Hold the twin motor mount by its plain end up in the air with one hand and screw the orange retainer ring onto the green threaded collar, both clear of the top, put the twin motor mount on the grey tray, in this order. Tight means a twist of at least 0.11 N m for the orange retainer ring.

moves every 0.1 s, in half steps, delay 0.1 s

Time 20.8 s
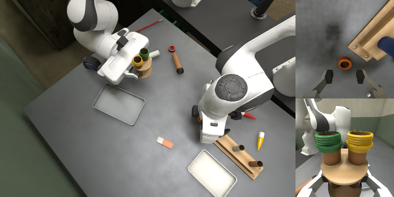C570 R495642328583500444444500417058e506573439 L548678295500600500489500401046e634554330

L500506500
hold
hold
hold
hold
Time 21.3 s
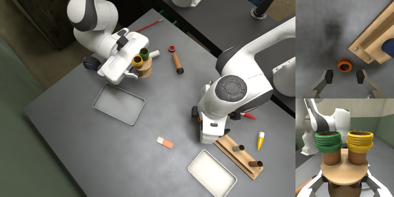C570 R495642328583500444444500417058e506573439 L548679295500600500489500401046e633555329

hold
L500510500
L498518500
L498522500
L500516498500500500500
L500510500
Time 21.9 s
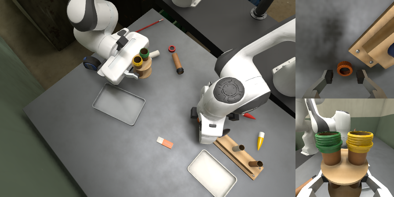C570 R495642328583500444444500417058e506573439 L548682295500600500490500401046e631556328

hold
hold
L502500500500500500495
hold
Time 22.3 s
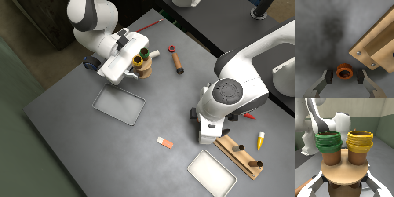C570 R495642328583500444444500417058e506573439 L548683295500600500489500401046e630556327

hold
hold
L500500500500500500495
hold
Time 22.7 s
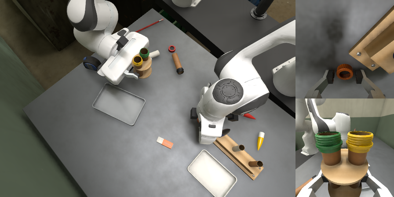C570 R495642328583500444444500417058e506573439 L548683295500600500490500401037e631556327

L500500500500500500495
hold
L500500500500500500495
hold
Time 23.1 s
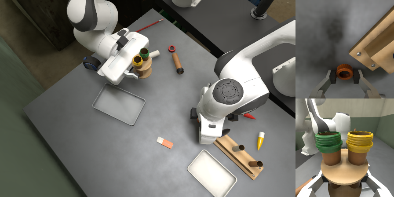C570 R495642328583500444444500417058e506573439 L548683295500600500490500401032e631556327

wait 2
L500484500
L500466500
L498448500
L496436500500498500500
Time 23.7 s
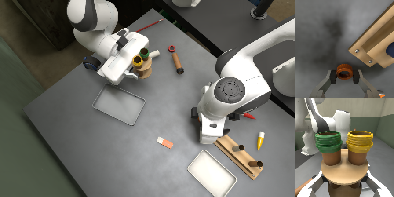C570 R495642328583500444444500417058e506573439 L548680295500600500489500401031e633555329

L494420504500486500500
L490406508500472498500
L484398512500460498500
L480396514502452500500
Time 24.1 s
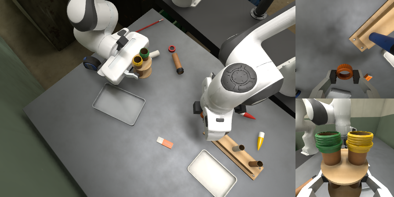C570 R495642328583500444444500417058e506573439 L547663295500600499500499400031e641551336

L478394516502448500500
L476394517500448498500
L474396519500450498500
L467402523500450498500
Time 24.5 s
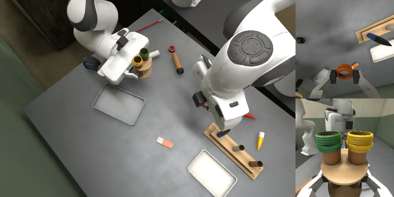C570 R495642328583500444444500417058e506573439 L543640299499600500538500408031e647549342

L453412533502448500500
L439426543502448500500
L427446550500448498500
L419468558500450498500
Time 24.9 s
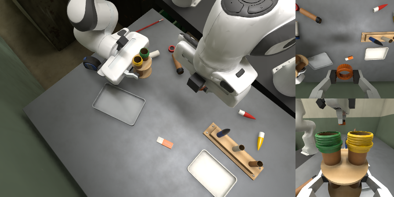C570 R495642328583500444444500417058e506573439 L533620306499600500571500430031e646549343

L415486562502450500500
L415498562500450502500
L419504558500450502500
L427504554500450502500
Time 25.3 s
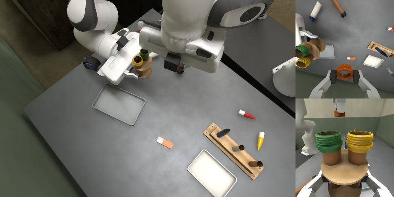C570 R495642328583500444444500417058e506573439 L515616318500600500593499464031e633553338

L435504547500450502500
L443504541502450500500
L451508535502452500500
L461512527500456502500
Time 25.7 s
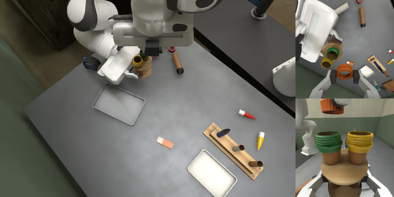C570 R495642328583500444444500417058e506573439 L501616329501600500600499502031e620560336

L476516519500466502500
L490518508500476502500
L498514500500486500500
L500508502500494500500
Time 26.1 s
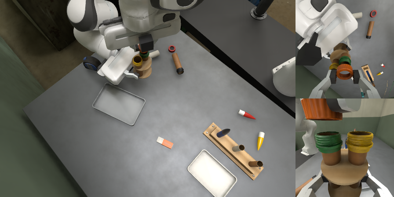C570 R495642328583500444444500417058e506573439 L495620333500600500595500530031e615563336

hold
hold
hold
hold
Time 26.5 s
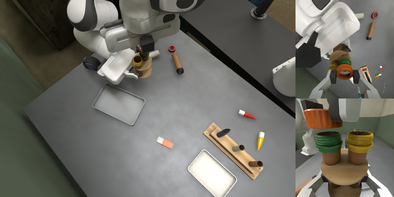C570 R495642328583500444444500417058e506573439 L495621334500600500595500532031e615563336

hold
L500506498
L500510498
L500510498
L500506500
L500506500
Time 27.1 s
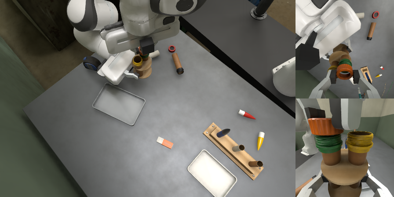C570 R495642328583500444444500417058e506573439 L495622333500600500595500532031e615563336

L500506500500506500500
L500504500500542500500
L500502500500582500500
L500500500500598500500
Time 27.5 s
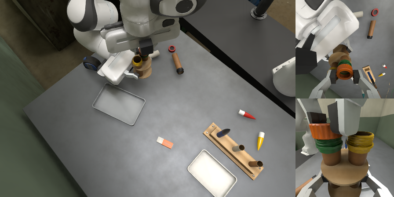C570 R495642328583501444444500417058e506573439 L495623333500600500598500519031e615563336

L500502500500598500500e500502484
L500502500500600500500
R500500500500500498500 L500502498500600500500
L500500500500598500500
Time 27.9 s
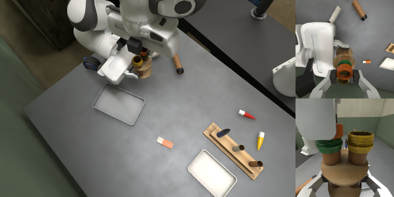C570 R495642328583501444444500417058e506573439 L495623333500600500583500445031e615564333

L500500500500598500500
L500500500500600500500
L500500500500600500500
L500500498500600500500
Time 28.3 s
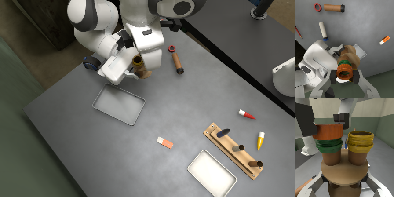C570 R495642328583500444444500417058e506573439 L495623333500600500521500402031e615565331

L500500498500600500500
L500500498500598500500
L500500498500598500500e502504480
L500500498500600500500
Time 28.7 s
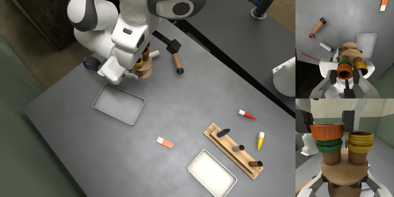C570 R495642328583500444444500417058e506573439 L495623333500600500446500416031e615565329

L500500498500600500500
L500500500500598500500
L500500498500598500500
L500500498500600500500
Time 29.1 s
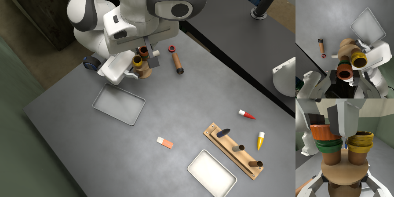C570 R495642328583500444444500417058e506573439 L495623334500600500402500478031e615566325

L500500498500600500500
L500500498502598500500
L500500498502598500500e497512476
L500500498500600500500
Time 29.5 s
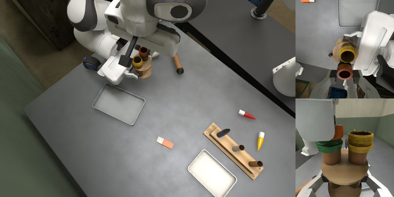C570 R495642328583500444444501417058e506573439 L495623333500600500415500553031e614568322

L498500498500600500500
L498500500500598500500
L498500500500598500500
L500500500500600500500
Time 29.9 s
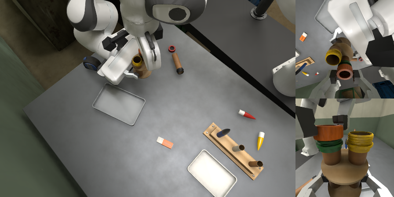C570 R494642328583500444444501417058e506573439 L495623333500600500476500597031e614570317

L500500500500592500500
L500500500500556500500
L498500500500518500500
hold
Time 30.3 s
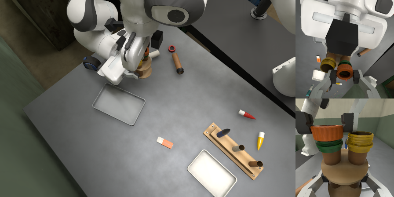C570 R495642328583500444444500417058e506573439 L495623333500600500539500592031e613572314

hold
L500500500500500500510
L500500500500500500506
hold
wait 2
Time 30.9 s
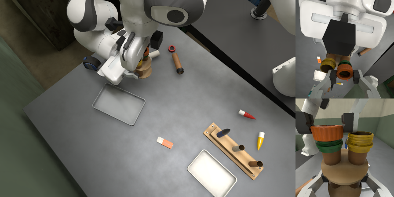C570 R495642328583500444444500417058e506573439 L495623333500600500539500592031e613573314

hold
L500500500
L500498500
L500496500500492500500
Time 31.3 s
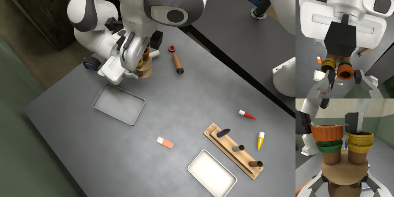C570 R495642328583500444444500417058e506573439 L495623333500600500539500592037e613573314

L500498500500456500500
L500500500500420500500e502492510
L500500502500404500500e502490514
L500498500500400500500e504488518
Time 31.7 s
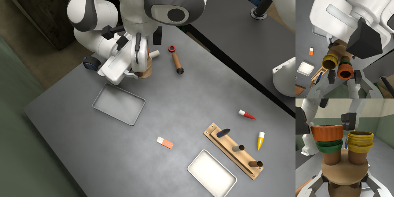C570 R495642328583500444444500417058e506573439 L495623333500600500498500600037e613572315

L500498502500400500500e504488518
L500500500500400500500e504488518
L500500500500402500500e504490518
L500498500498402500500e504490518
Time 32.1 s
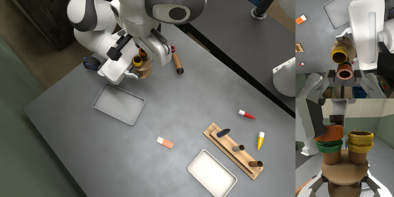C570 R495642328583500444444500417058e506573439 L495623333500600500428500570037e614569319

L500498500498402500500e504490516
L500500500500402500500
L500500498500400500500
L500500500500400500500
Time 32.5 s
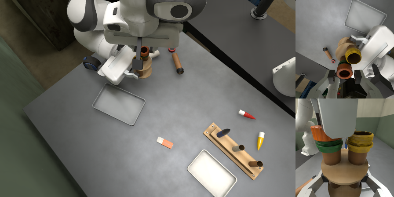C570 R495642328583500444444500417058e506573439 L495623333501600500400501500037e614567323

L500498502500402502500
L500498500498402502500
L500500500500402500500
L500500500500402500500
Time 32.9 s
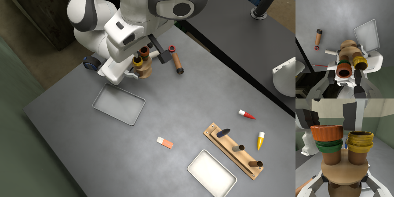C570 R495642328583500444444500417058e506573439 L495622333500600500429500430037e615565327

L500500498500402500500
L500500502500402500500
L500500500500402500500
L500498500500402500500
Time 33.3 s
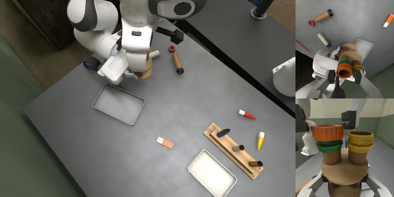C570 R495642328583500444444500417058e506573439 L495623333500600500498500400037e615565330

L500498500500402500500
L500500500500402500500
L500500500500400500500
L500500500500400500500
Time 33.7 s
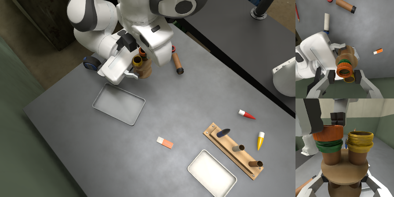C570 R495642328583500444444500417058e506573439 L495622333500600500568500427037e615564333

L500500500500402500500e500500502
L502500500500410500500
L500500500500444498500
L500500502
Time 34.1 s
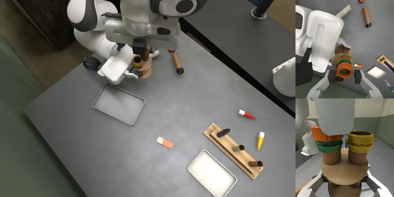C570 R495642328583500444444500417058e506573439 L495622333500600500599500489037e615563334

L500502500500500500500
L500500498500502502495
hold
hold
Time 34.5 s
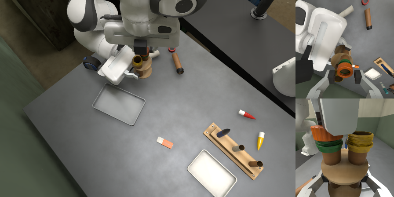C570 R495642328583500444444500417058e506573439 L495622333500600500600500491037e615564334

hold
L500500500500500500495
hold
L500500500500508500495
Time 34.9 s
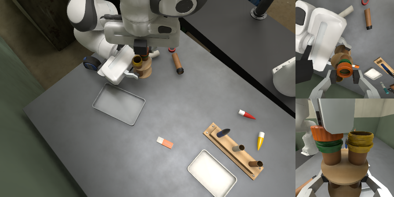C570 R495642328583500444444500417058e506573439 L495622333500600500600500491031e615563334

L500500500500546500500
L500502500500586498500
L500502500500602498500
L500500500500604500500
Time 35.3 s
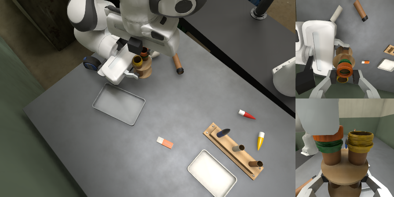C570 R495642328583500444444500417058e506573439 L495622333500600500586500449031e615564334

L502500500500604500500
L502500500500604500500
L500502500500604500500
L500500500500604500500
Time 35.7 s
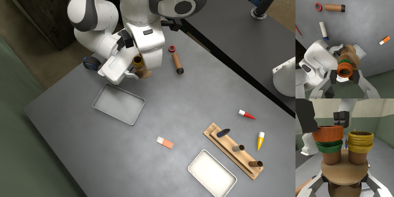C570 R495642328583500444444500417058e506573439 L495622333500600500521500402031e615564331

L500500498500604500500
L500500498500604500500
L500500498500604500500e500506480
L500502498498604500500e500506480
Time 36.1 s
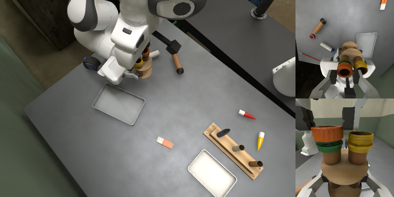C570 R495642328583500444444500417058e506573439 L495622333500600500444501417031e615565329

L500502498500604500500e500506482
L500500500500604500500
L500500498500604500500
L500500498500604500500
